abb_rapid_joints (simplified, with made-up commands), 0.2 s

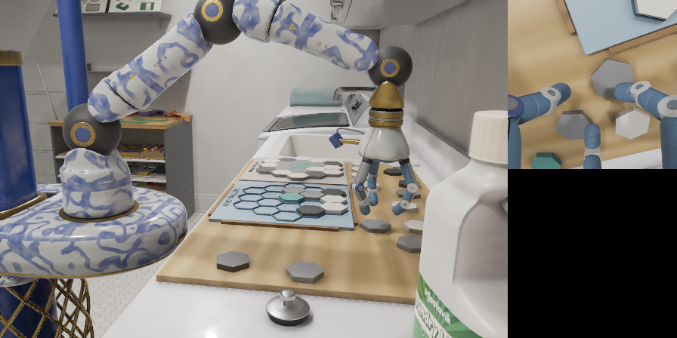R joints -10 45 -17 69 13 68 -48, 630 3 72, 0 0 -100, 76 65 0, 50, tips 0 -33 147, 29 17 147, -29 16 147. Torso joints 585. Base. Camera 526 -784 328, -16 96 -24, 99 17 0
MoveAbsJ [-9.8,44.6,-17.0,69.4,13.0,68.0,-47.8], v10, fine, tool0;
g_MoveTo 50.1;
Set_thumb [0.0,-33.0,146.8];
Set_index [28.7,16.7,146.8];
Set_middle [-28.5,16.5,146.7];
Set_torso [585.4];
Set_base [0.0,0.0,0.0];

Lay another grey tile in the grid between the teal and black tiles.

MoveAbsJ [-5.2,51.5,-16.0,57.8,12.9,71.7,-51.9], v300, fine, tool0;
g_MoveTo 50.5;
Set_thumb [0.0,-33.0,147.3];
Set_index [28.8,16.8,146.7];
Set_middle [-29.0,16.4,147.0];
Set_base [0.2,0.0,0.0];
